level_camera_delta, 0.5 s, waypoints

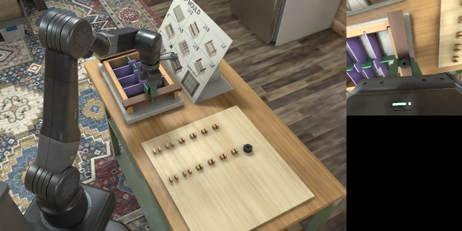R -86 981 1001, -1 100 0, 34 0 -94, 32. Base. Camera 1084, 0 75 67, 100 1 0

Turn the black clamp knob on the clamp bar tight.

R500501501500613500469 B500500500
